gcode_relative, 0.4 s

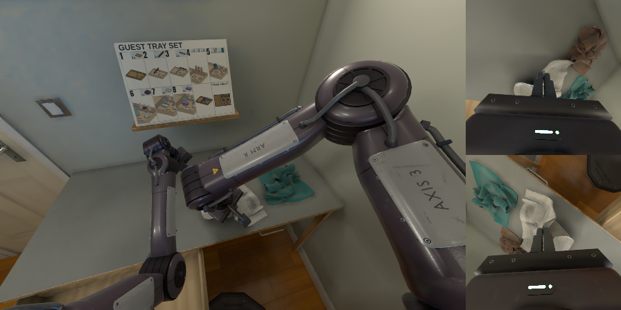R 417 -2 995, 31 -24 -92, -71 58 -40, 2. L 592 195 992, 30 -27 -92, 65 -65 40, 3. Base. Head 0 43. Camera 139 1 1515, 73 0 -68, 0 -100 0

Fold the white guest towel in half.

T1 G91 G1 X7.6 Y-13.9 Z38.2 A-4.3 B-6.3 C7.4 S0.0
T2 G91 G1 X-22.4 Y27.2 Z38.4 A-5.2 B-5.2 C12.3 S0.0
